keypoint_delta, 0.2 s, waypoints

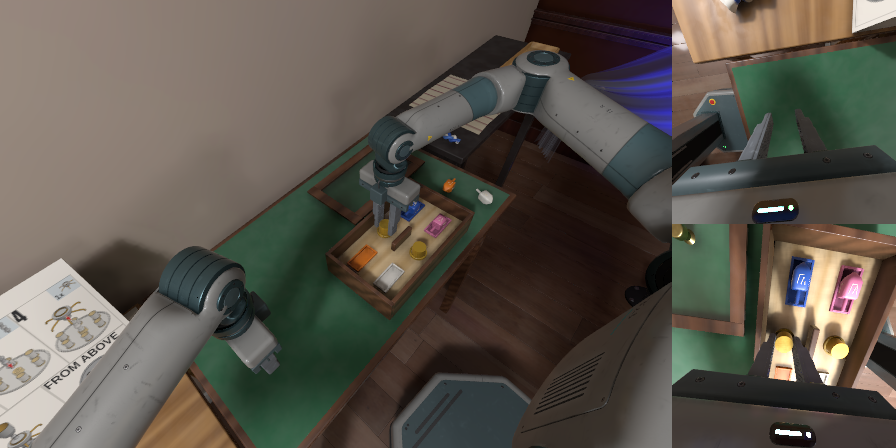R 78 640 497, 0 100 0, 72 0 -69, 31. L -169 571 171, 0 100 0, -72 0 69, 42. Base. Camera 702, -6 78 62, 100 7 0

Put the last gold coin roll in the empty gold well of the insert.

R501503500521500480477500522 L500500500500500500500500500 B500500500
